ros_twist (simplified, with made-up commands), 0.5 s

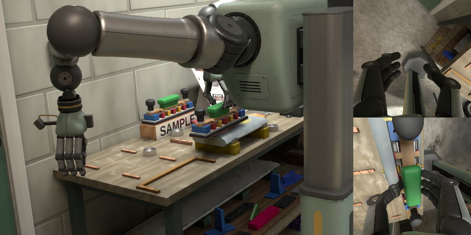R 405 -277 172, -19 2 -98, -98 0 19, 34, tips 0 -26 144, 23 26 146, 0 26 147, -23 26 147. L 414 396 157, 0 -2 -100, 50 -87 2, 50, tips 0 34 145, 23 -33 147, 0 -34 147, -23 -33 147. Base. Camera -567 1221 585, 60 -76 -25, -79 -60 -6

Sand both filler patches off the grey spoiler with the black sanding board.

right_twist: {linear: {x: 0.010, y: -0.171, z: -0.017}, angular: {x: -0.01, y: 0.00, z: -0.02}}
right_gripper: {position: 0.019}
right_thumb: {thumb_x: 0.000, thumb_y: 0.000, thumb_z: 0.000}
right_index: {index_x: 0.000, index_y: 0.000, index_z: 0.000}
right_middle: {middle_x: 0.000, middle_y: 0.000, middle_z: 0.000}
right_ring: {ring_x: 0.000, ring_y: 0.000, ring_z: 0.000}
left_twist: {linear: {x: 0.000, y: -0.001, z: 0.000}, angular: {x: 0.00, y: 0.00, z: 0.00}}
left_gripper: {position: 0.050}
left_thumb: {thumb_x: 0.000, thumb_y: 0.000, thumb_z: 0.000}
left_index: {index_x: 0.000, index_y: 0.000, index_z: 0.000}
left_middle: {middle_x: 0.000, middle_y: 0.000, middle_z: 0.000}
left_ring: {ring_x: 0.000, ring_y: 0.000, ring_z: 0.000}
cmd_vel: {linear: {x: 0.000, y: 0.000}, angular: {z: 0.000}}
